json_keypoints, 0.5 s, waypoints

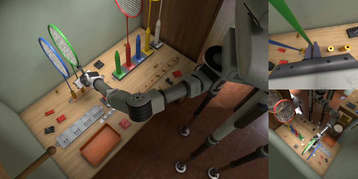R 934 1 133, 65 -29 -71, -41 -91 0, 6. Base. Camera 455 554 1092, 12 -51 -85, -97 -23 0
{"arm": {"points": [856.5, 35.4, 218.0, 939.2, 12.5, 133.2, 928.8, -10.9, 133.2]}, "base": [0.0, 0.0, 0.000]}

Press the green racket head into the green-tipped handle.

{"arm": {"points": [856.6, 36.0, 276.7, 938.1, 10.6, 191.8, 930.0, -7.7, 191.8]}, "base": [0.0, 0.1, 0.000]}
